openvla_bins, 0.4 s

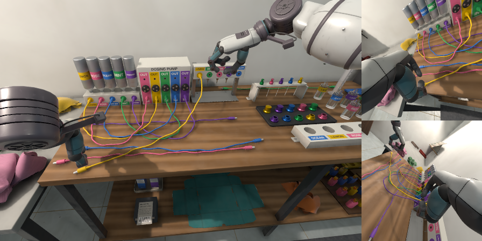R 152 -185 636, -23 59 77, -97 -17 -16, 5, tips 24 40 133, 27 76 135, 9 54 93. L -287 105 483, 0 78 62, 55 52 -66, 4, tips 24 -41 133, 27 -76 135, 9 -55 93. Base. Head -5 38. Camera 1249, 0 -79 -62

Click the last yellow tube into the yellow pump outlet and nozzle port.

128 128 128 128 128 128 10 128 128 128 128 128 128 128 128 128 124 146 149 117 126 151 10 128 128 128 128 128 128 128 128 128 128 128 128 128 128
